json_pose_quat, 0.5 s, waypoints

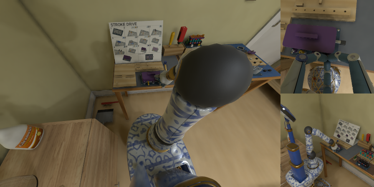R 415 -120 29, 53 8 -85, -43 -83 -35, 3, tips 0 -8 133, 9 5 133, -9 5 133. Base. Head -14 57. Camera 7 134 563, 52 -13 -84, -25 -97 0
{"arm": {"position": [0.415, -0.120, 0.029], "rotation": [0.118, -0.923, 0.266, -0.252], "gripper": 0.003, "thumb": [0.000, -0.008, 0.133], "index": [0.009, 0.005, 0.133], "middle": [-0.009, 0.005, 0.133]}, "base": [0.000, 0.000, 0.000], "head": [-0.251, 1.001]}

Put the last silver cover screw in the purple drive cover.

{"arm": {"position": [0.415, -0.120, 0.026], "gripper": 0.000, "thumb": [0.000, -0.006, 0.132], "index": [0.006, 0.004, 0.131], "middle": [-0.006, 0.003, 0.130]}, "head": [-0.253, 1.000]}
